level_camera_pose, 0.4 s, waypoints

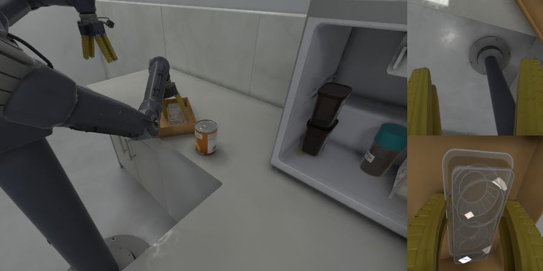R -148 528 928, 23 97 -4, 95 -22 21, 73. L -456 258 929, 0 100 0, 91 0 -42, 110. Camera 553, 0 59 81, 100 0 0
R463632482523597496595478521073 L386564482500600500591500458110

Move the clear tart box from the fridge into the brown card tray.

R463632482523597496595478521085 L386565482
